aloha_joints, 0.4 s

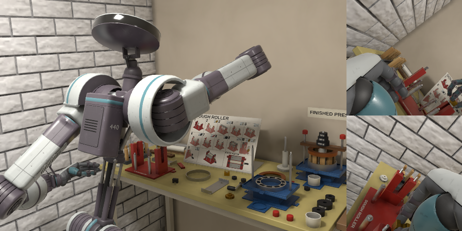R joints 125 12 -116 116 71 -25 35, 468 254 179, 1 7 -100, 11 99 7, 18, tips 27 42 154, 29 72 156, 6 89 154. L joints -42 -4 49 122 139 -56 -19, 166 427 82, 67 -74 -4, -74 -67 -3, 60, tips 21 -18 153, 30 -98 155, 6 -98 154. Torso joints 515. Base. Camera -755 -946 675, 73 65 -20, 66 -75 -5
[-0.725, -0.070, 0.847, 2.125, 2.418, -0.972, -0.338, 0.50, 0.021, -0.018, 0.153, 0.030, -0.098, 0.155, 0.006, -0.098, 0.154, 2.183, 0.201, -2.021, 2.028, 1.242, -0.439, 0.609, 0.15, 0.027, 0.042, 0.154, 0.029, 0.072, 0.156, 0.006, 0.089, 0.154, 0.515, 0.000, 0.000, 0.000]

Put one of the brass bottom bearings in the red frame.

[-0.724, -0.069, 0.848, 2.122, 2.420, -0.973, -0.338, 0.50, 0.022, -0.018, 0.153, 0.030, -0.098, 0.155, 0.006, -0.098, 0.154, 2.060, 0.283, -1.942, 2.100, 0.914, -0.536, 0.803, 0.03, 0.028, 0.060, 0.148, 0.029, 0.056, 0.151, 0.006, 0.089, 0.154, 0.514, 0.000, 0.000, 0.000]
